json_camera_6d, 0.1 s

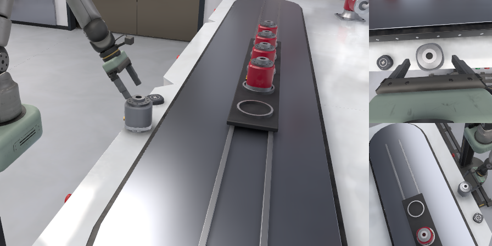R -177 -118 1344, 49 81 32, -18 45 -87, 110. Base. Camera 1451, 6 -88 -47
{"arm": {"position": [-0.177, -0.118, 1.344], "rotation": [0.855, -0.366, -0.367, -0.183, 0.450, -0.874], "gripper": 0.110}, "base": [0.000, 0.000, 0.000]}

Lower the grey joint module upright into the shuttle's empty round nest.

{"arm": {"position": [-0.173, -0.109, 1.349], "rotation": [0.855, -0.366, -0.368, -0.183, 0.450, -0.874], "gripper": 0.110}, "base": [0.000, 0.000, 0.000]}
